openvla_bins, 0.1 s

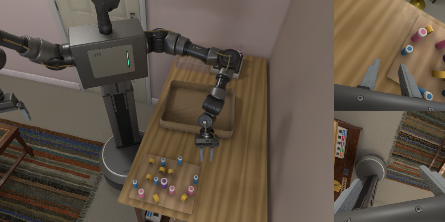R -593 39 921, -1 66 75, -96 21 -20, 110. L 196 238 1206, 2 95 30, -100 3 -3, 36. Base. Camera 1194, 1 -66 -75

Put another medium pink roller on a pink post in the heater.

128 128 128 128 128 128 255 118 141 117 129 136 137 84 128 128 128
